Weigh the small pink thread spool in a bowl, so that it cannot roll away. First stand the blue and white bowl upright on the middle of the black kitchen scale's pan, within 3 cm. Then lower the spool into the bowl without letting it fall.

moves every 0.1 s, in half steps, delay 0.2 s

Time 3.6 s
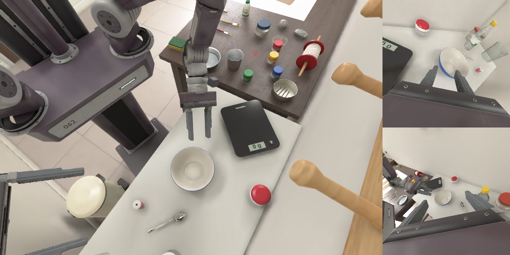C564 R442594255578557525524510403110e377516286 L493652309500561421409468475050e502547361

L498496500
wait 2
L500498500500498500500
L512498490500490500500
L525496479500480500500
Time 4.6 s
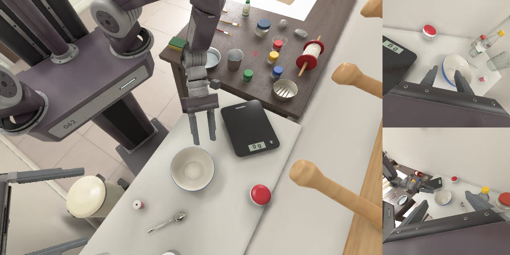C564 R442594255578557525524510403110e377516286 L498651305511562422413468463050e500546356

hold
hold
hold
L502514486
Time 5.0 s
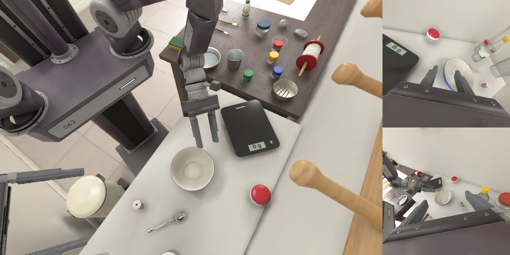C564 R442594255578557525524510403110e377516286 L500651303516562423415468458050e498546353

L505530470
L505540458
L505540456500500500486
L505534462
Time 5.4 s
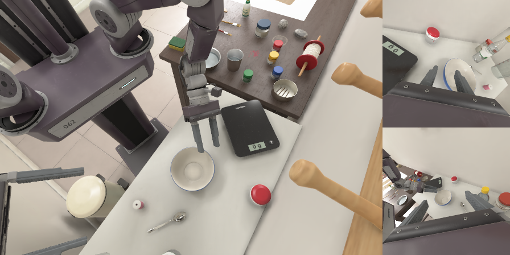C564 R442594255578557525524510403110e377516286 L501655299515561423415468458050e498549349

L503522474
L500510488
L500502498
hold
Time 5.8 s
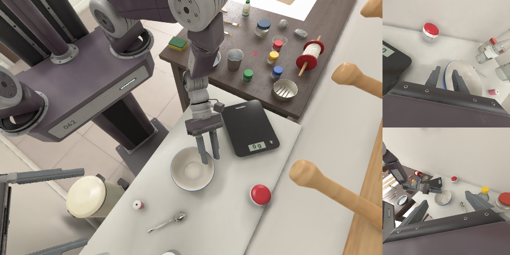C564 R442594255578557525524510403110e377515286 L502661292515561423415468458036e498556342

L500498502500500500464
hold
hold
L498498502
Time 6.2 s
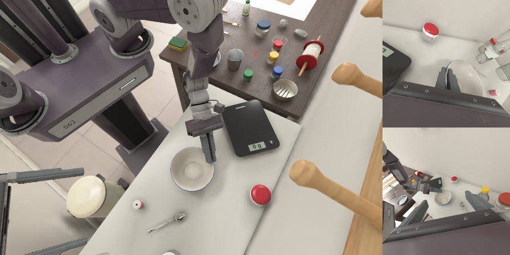C564 R442594255578557525524510403110e377515286 L502662292515561423415468458007e497557341

hold
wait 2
L506472510500498500500
L515446522500494500500
L535436545498484500500
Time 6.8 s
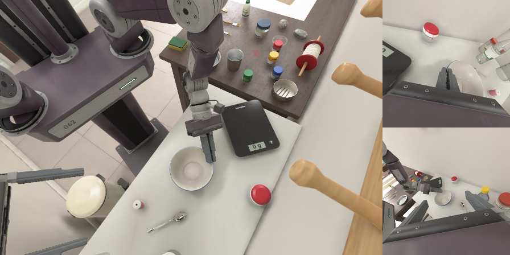C564 R442594255578557525524510403110e377515286 L502662292515562423415468458005e497557341

L552444566498472500500
L564460580498464502500
L567476584498460502500
L567488586498458500500
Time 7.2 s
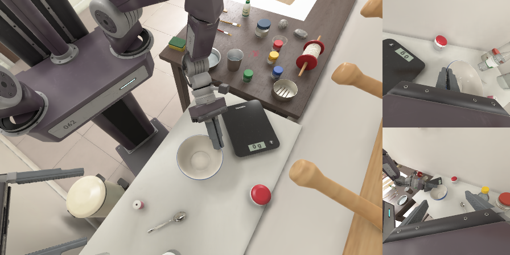C564 R442594255578557525524510403110e377515286 L511650302526562426422469446005e496546350

L567492588500458500500
L567494588500460500500
L567494590498460500500
L565494590498460500500
